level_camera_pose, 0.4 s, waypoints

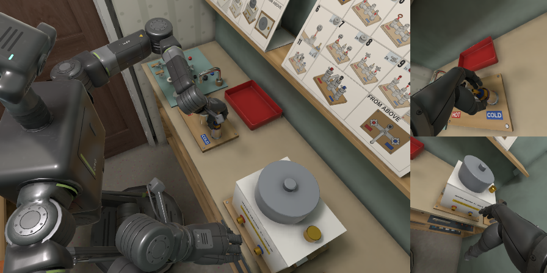R -3 598 113, 0 100 0, 99 0 17, 96, tips 15 -12 123, 21 106 124, 4 106 125, -13 107 122, -28 104 102. L 30 735 573, 1 100 -1, -68 0 -73, 36, tips 15 -21 124, 24 -72 125, 6 -72 125, -10 -40 66, -21 -39 60. Base. Camera 834, -2 82 57, 100 2 0
R499650278500600500599500517096t500500500i500500500m500500500r500500500l500500500 L507684393501600499432500427036t500500500i500500500m500500500r500500500l500500500 B500500500

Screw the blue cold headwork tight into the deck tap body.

L507684393500600500510500400027t500496500i500504500m500506500
